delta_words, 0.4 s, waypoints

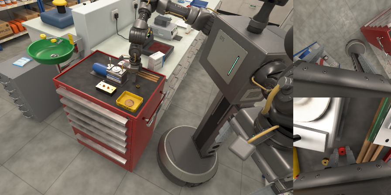R -15 673 813, 0 100 0, -1 0 100, 23. L 220 320 136, 0 100 0, -21 0 98, 110. Camera 1576, 7 72 69, 100 -10 0

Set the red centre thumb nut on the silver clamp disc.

R up 19 ccw 3 close 23 L right 0
